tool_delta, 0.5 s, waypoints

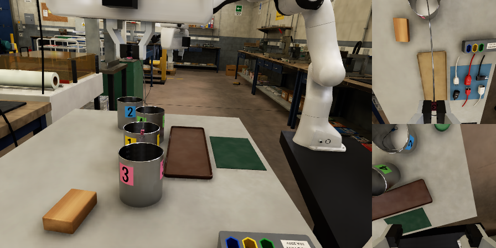R -36 85 1046, 0 100 0, 34 0 94, 80. L -69 20 344, 0 100 -1, 100 0 -8, 6. Camera 364, 2 32 95, 100 -6 0

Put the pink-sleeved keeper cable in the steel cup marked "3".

L513459659500501525494
